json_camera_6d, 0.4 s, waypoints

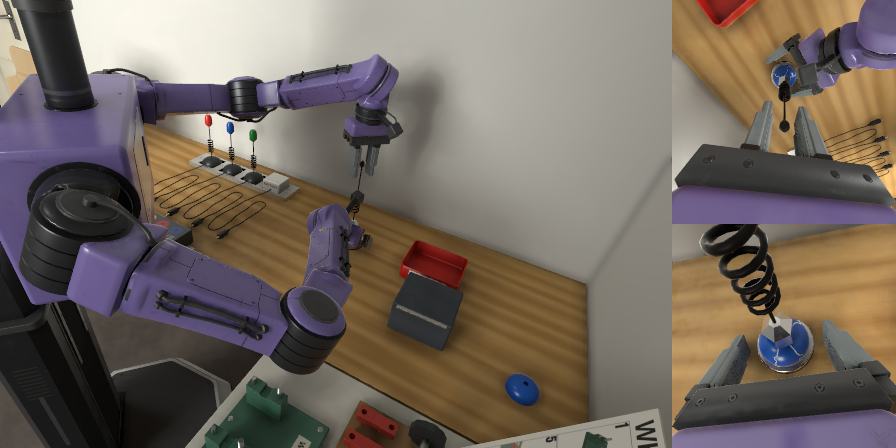R 38 33 1023, 25 15 96, 90 32 -29, 94. L 60 -127 912, -10 81 57, -93 12 -34, 30. Base. Camera 627, 11 -81 -57
{"right": {"position": [0.038, 0.033, 1.023], "rotation": [0.351, -0.935, 0.055, 0.901, 0.322, -0.290], "gripper": 0.094}, "left": {"position": [0.060, -0.127, 0.912], "rotation": [0.339, 0.572, -0.747, -0.935, 0.117, -0.335], "gripper": 0.030}, "base": [0.000, 0.000, 0.000]}

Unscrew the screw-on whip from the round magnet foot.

{"right": {"position": [0.039, 0.033, 1.023], "rotation": [0.352, -0.935, 0.054, 0.901, 0.322, -0.291], "gripper": 0.054}, "left": {"position": [0.060, -0.127, 0.913], "rotation": [0.340, 0.572, -0.747, -0.935, 0.117, -0.336], "gripper": 0.000}, "base": [0.000, 0.000, 0.000]}
